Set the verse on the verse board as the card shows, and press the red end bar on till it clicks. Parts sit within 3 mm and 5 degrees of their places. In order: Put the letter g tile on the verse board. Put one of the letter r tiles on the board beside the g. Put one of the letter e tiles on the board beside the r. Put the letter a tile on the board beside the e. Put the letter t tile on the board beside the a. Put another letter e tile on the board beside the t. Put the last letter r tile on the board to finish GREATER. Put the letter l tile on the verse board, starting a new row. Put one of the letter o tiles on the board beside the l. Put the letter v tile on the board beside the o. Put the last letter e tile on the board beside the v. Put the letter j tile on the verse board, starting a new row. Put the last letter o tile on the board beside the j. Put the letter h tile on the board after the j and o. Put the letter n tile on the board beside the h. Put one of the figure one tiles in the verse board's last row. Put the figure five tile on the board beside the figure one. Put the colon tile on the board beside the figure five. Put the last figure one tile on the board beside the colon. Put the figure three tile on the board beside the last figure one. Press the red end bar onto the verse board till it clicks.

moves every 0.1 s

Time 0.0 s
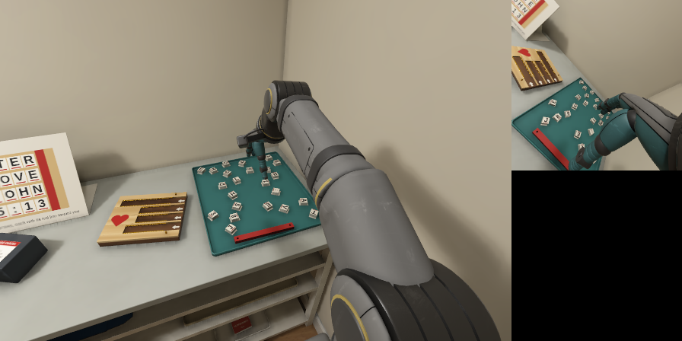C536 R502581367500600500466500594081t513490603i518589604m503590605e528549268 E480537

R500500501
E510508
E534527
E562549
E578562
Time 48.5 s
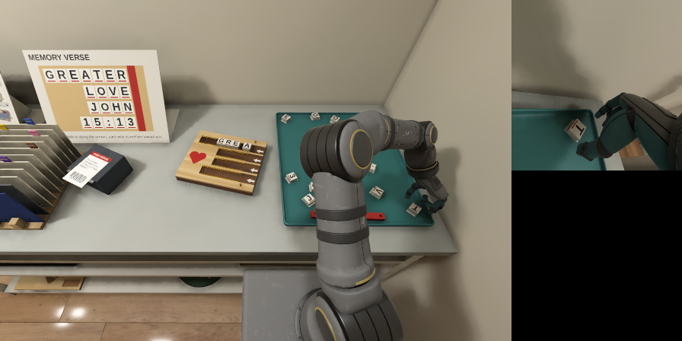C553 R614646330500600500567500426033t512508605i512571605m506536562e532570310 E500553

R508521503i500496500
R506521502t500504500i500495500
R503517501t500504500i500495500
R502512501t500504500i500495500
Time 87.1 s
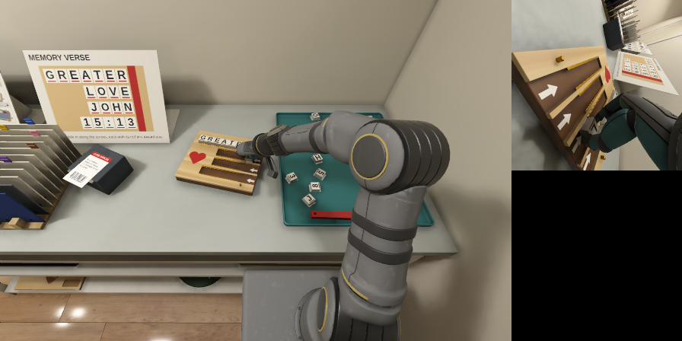C553 R495650377511589544403499524012t512522605i513555605m506538553e545559298 E500553

R484500504
R488500504
hold
R496500502
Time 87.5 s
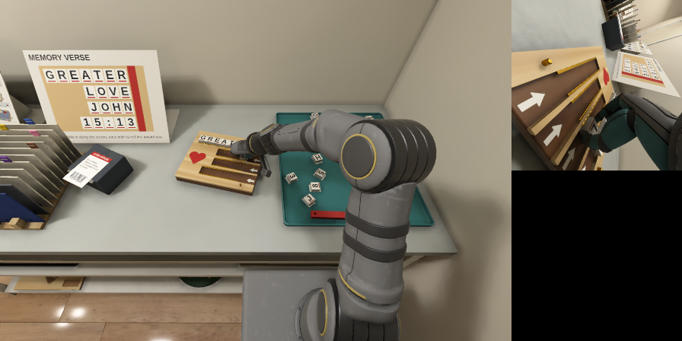C553 R491650378511589544403499524012t512522605i513555605m506538553e542559299 E500553

R499500501
hold
hold
Rt501510497i501491498
Rt500503499i500497499
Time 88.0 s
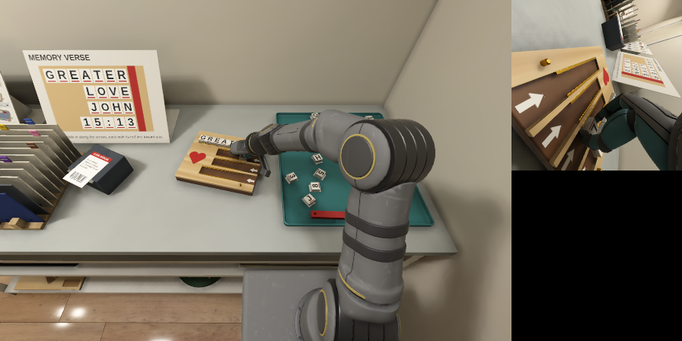C553 R491650378511589544403499524012t512521605i513555605m506538553e542559299 E500553

Rt500499500i500501500
R501498500t500499500i500501500
R501491500t500498500i500502500
R502483501t500498500i500502500
R506476503501501499500t500494500i500506500m500500501
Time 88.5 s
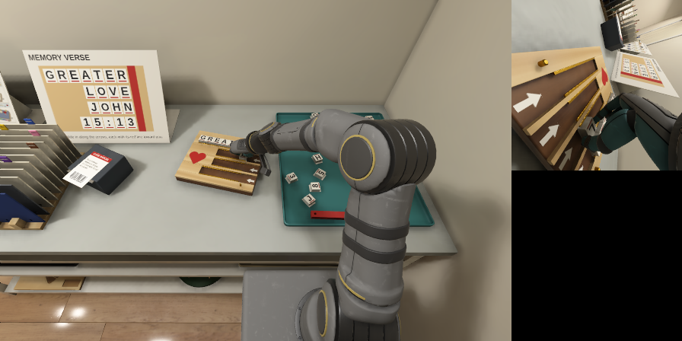C553 R491649378510589544403499524016t511519605i512557605m506538553e541558298 E500553

R513474507501502499500t501490500i500511500m500499505
R525477513502504499500t501489500i500512500m500498506
R539481521502506499500m500499506e502496493
R553488528503508499500m500500505e508500500
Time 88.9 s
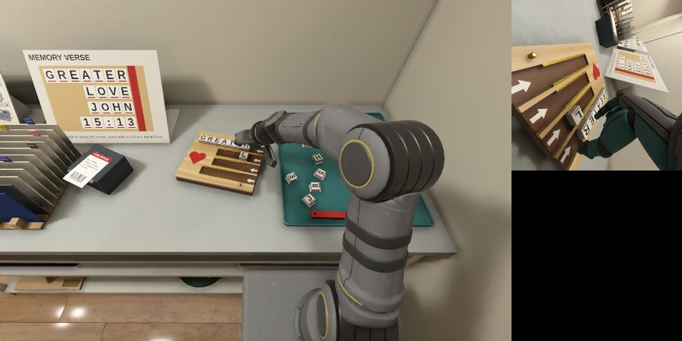C553 R497641381513588545404500528031t512509605i512569605m506536558e540556294 E500553

R563494533504510499500t500499500
R569498536504511499500m500500503
R572499538504511499500
R572499538504511498500
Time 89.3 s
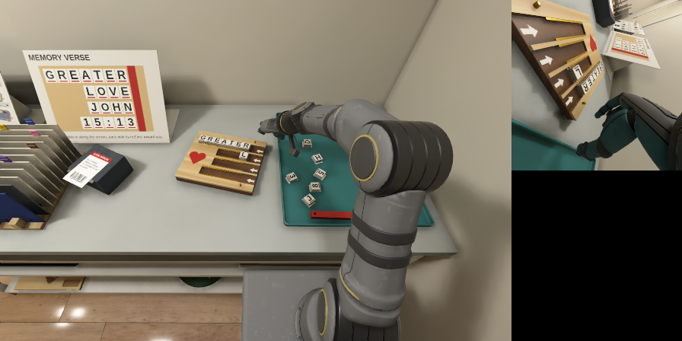C553 R518640392519586547408499538033t512508605i512570605m506536562e544557296 E500553

R572500538505511498500
R572500538505511497500
R573501538505512497500
R572500538504511497500
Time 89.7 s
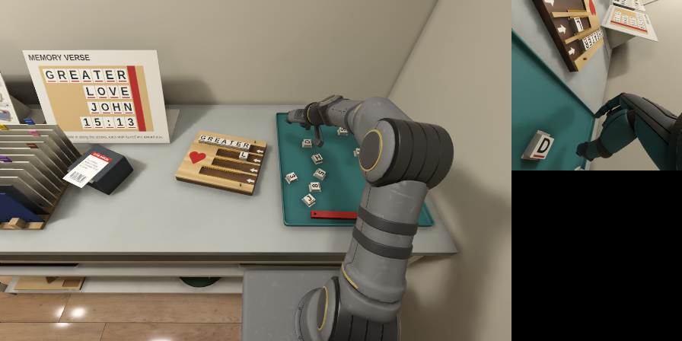C553 R540640404527583548413500549033t512508605i512570605m506536563e550562302 E500553

R572501538504511498500
R570504537504511498500
R566508535504511497500
R557513531504509497500
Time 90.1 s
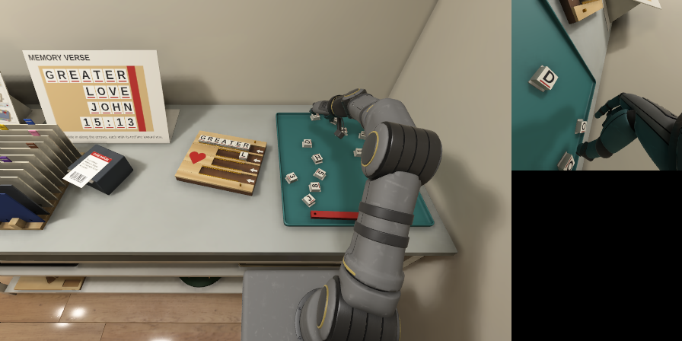C553 R563641415534581548419500559033t512508605i512570605m506536563e555571309 E500553

R546515526503507498500
R532515521503505499500
R521513516502504499500
R511509511
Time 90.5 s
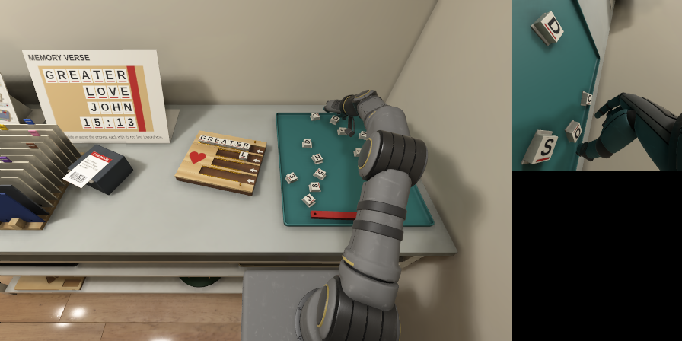C553 R575645423539579547423500564033t512508605i512570605m506536563e559581314 E500553

R505505507
hold
hold
hold
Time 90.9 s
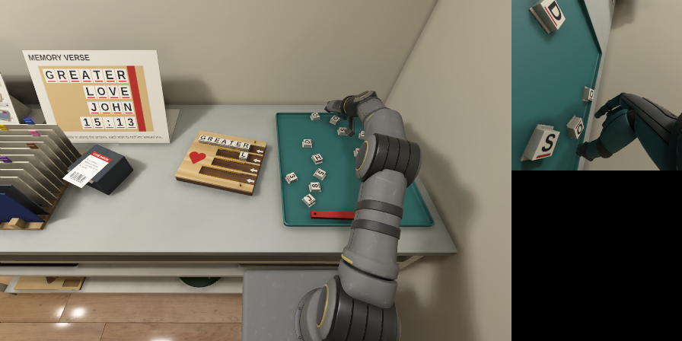C553 R577647424540579547424500565033t512508605i512570605m506536563e559584316 E500553

hold
R502507505t500504500i500495500
R505514510499500500500
R505520512t500504500
R504520509t500504500i500495500
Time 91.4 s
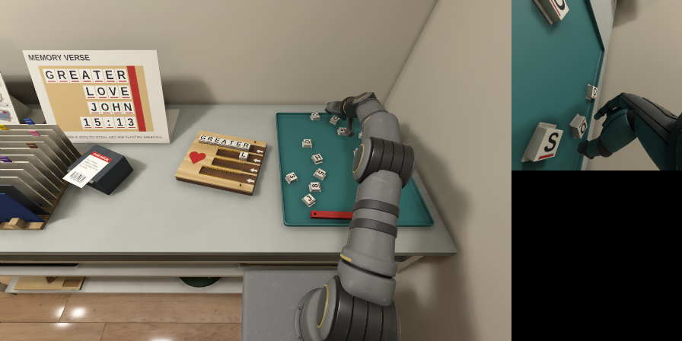C553 R578650427540579547424500565028t512511605i512566605m506536563e559589318 E500553

R502516505t500504500i500495500
R501511502t500504500i500495500
Rt500504500i500495500
R500503500t500505500i500495500
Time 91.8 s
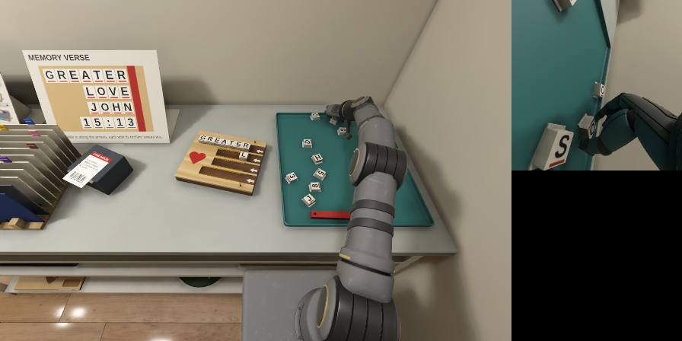C553 R578654428540579546424500565021t512515605i512561605m506536563e559593319 E500553

Rt500505500i500495500
Rt500505500i500494500
Rt500505500i500494500
R500497500t500506500i500494500
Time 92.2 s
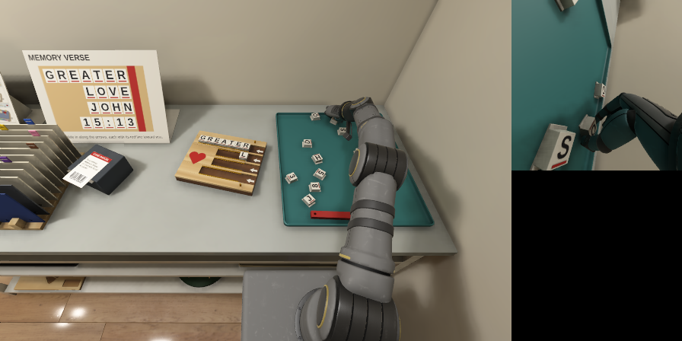C553 R578655428540579547424500565014t512520605i512556606m506536563e560593319 E500553

R500490500t501505499i501496499
R500481499t501509497i502491497m500500498
R498474495500498500500t501513496i502487495m500500497e495482495
R495471488500496501500i502488496
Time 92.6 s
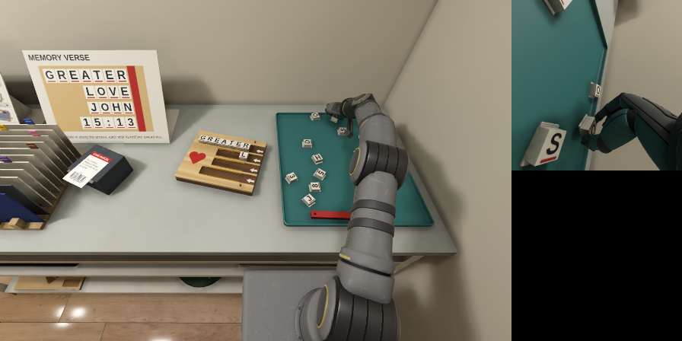C553 R578650428540579547424500564012t513521604i513554605m506536561e559590319 E500553

R489473475499493501500t501514497i502487496m500500497
R484475462497490502500m500500497
R477479449496487503500
R472482439495484503500
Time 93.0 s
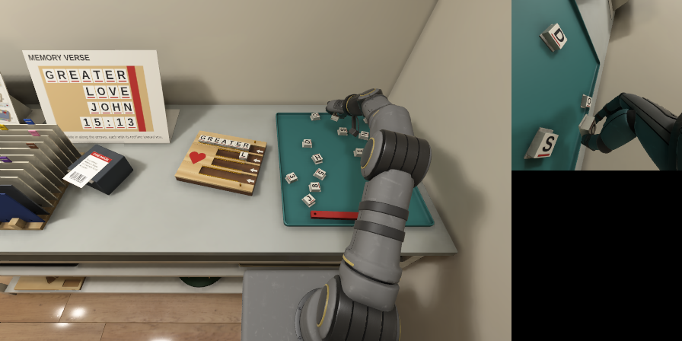C553 R574643420535580549419500559012t513521605i513554605m506536558e559577312 E500553

R469488433494482503500m500500497
R467493431494481503500
R468497432493481503500
R470499435493482503500m500500498
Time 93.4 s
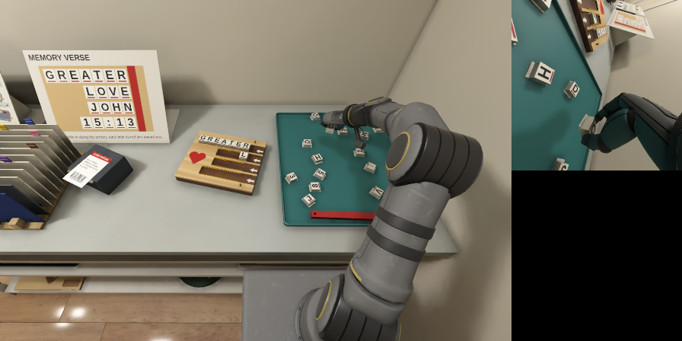C553 R563640398522584550409500541012t513521605i513554605m506536555e560563299 E500553

R474500444494484502500
R479500455495487502500
R485502469496491501500m500501499
R491503480497494501500
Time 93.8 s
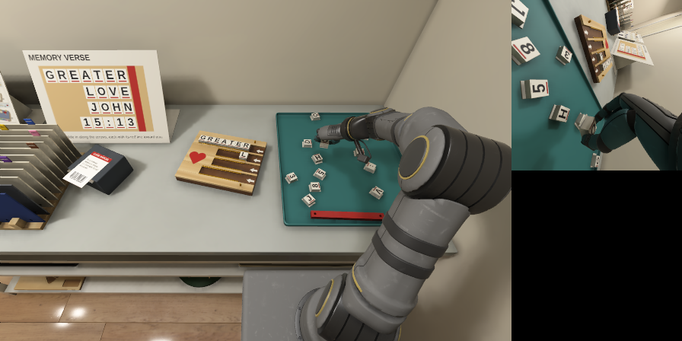C553 R556639383514586548404500528012t513521605i513554605m506536554e558557291 E500553

hold
hold
hold
hold
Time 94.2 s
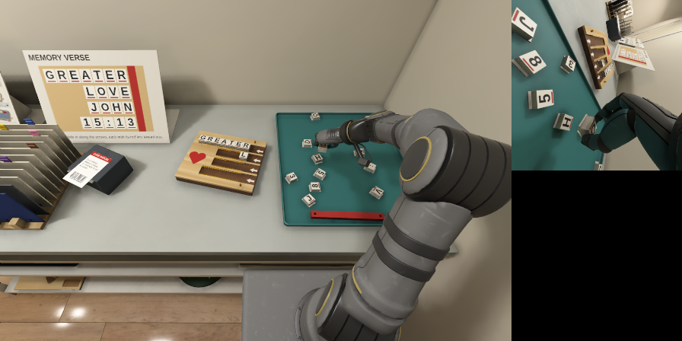C553 R554640379512587547403500524012t513521605i513554605m506537553e557556290 E500553

R500500500
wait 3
B500503500
B499513500
B498527500
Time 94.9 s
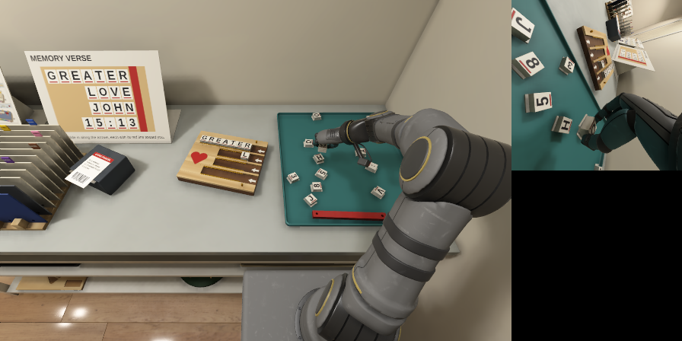C553 R552641379511588547403500524012t513521605i513554605m506537553e556556290 E500553

B496541499
B495552499
B494559499
B494563499
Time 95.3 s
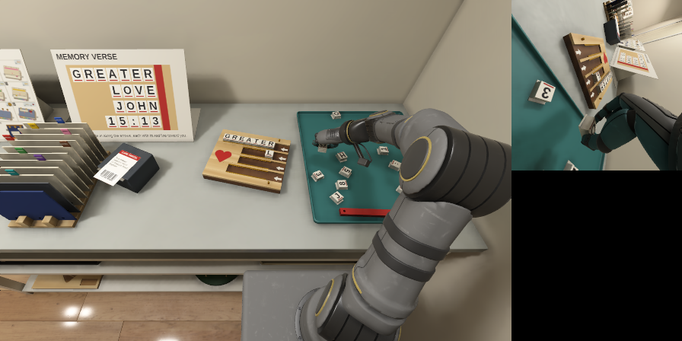C552 R549638380511588547403500524012t513521605i513554605m506537553e556554291 E500553

B494564499
B495561499
B495554499
B496543499
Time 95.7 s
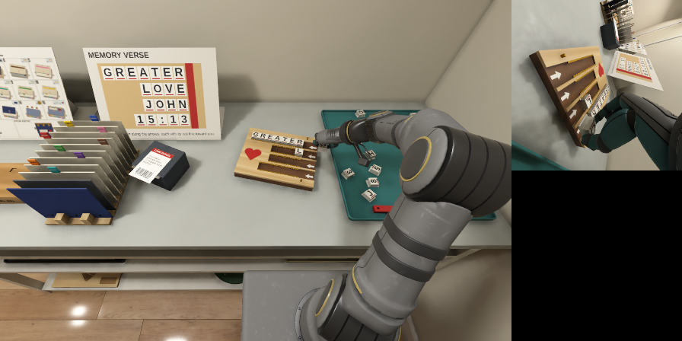C553 R553639383512587547403500524012t513521605i513554605m506537553e559555294 E500553

Rt502513496 B497530500
B499515500
hold
hold
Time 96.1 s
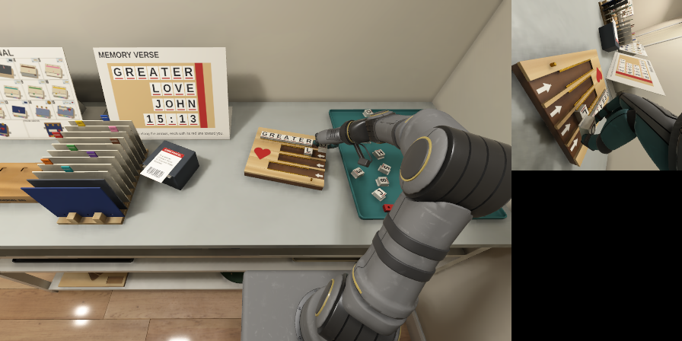C552 R553635383511588547403500523012t513521604i513554605m506537553e557551293 E500553

hold
hold
R501500499
R503500498
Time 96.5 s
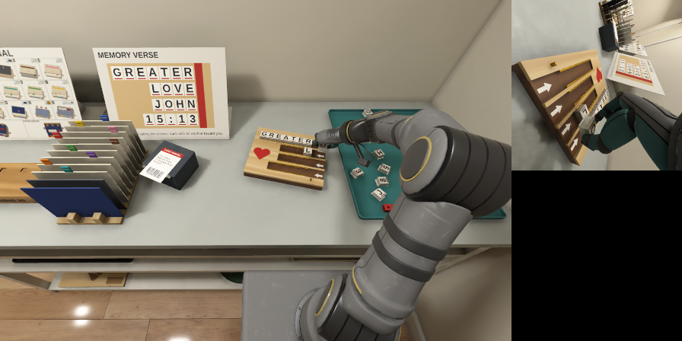C553 R555638384511587547403500523012t514521604i513554605m506537553e559554294 E500553

R504502497
R505504497
R503508499
R502509501
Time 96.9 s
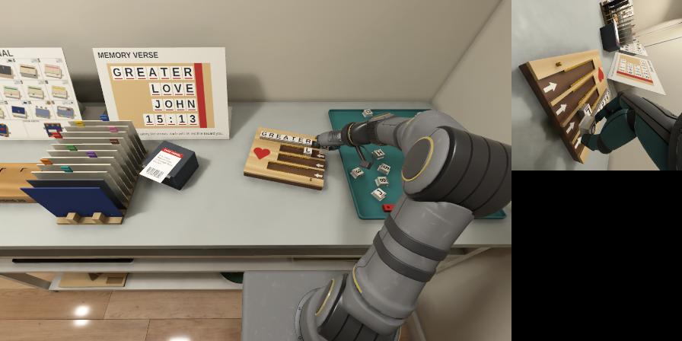C553 R556639383511588547403500523012t514521604i513554605m506537553e559554294 E500553

R500508503
R499505503
hold
hold
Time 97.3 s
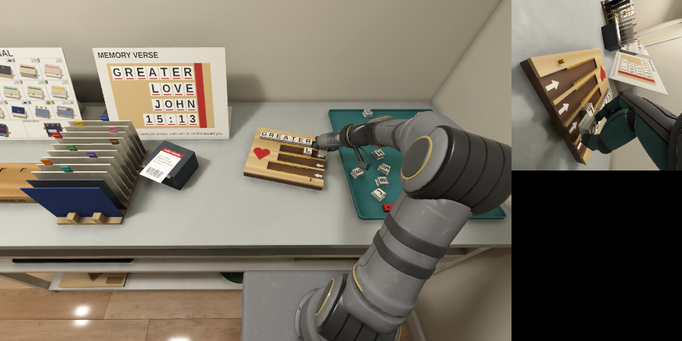C553 R556641384511588547403500523012t514521604i513554605m506537553e560555296 E500553

R500500501
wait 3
R500506501
R499512501
R499515502
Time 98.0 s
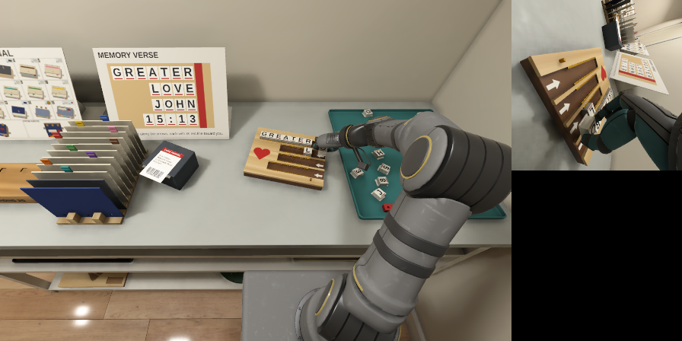C553 R555643384511587547403500523012t514521604i513554605m506537553e561556296 E500553

R500513502
R501509503
R501505504502501500500
R501504502506501499500
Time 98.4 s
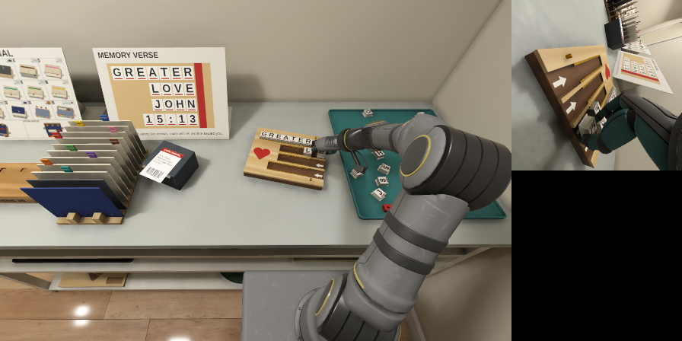C553 R555646385511587547403500523012t514521604i513554605m506537553e562557298 E500553

R500504499511500498500
R498505497513500497500e512499490
R496505497512500497500e516500489
R492504499e513501493
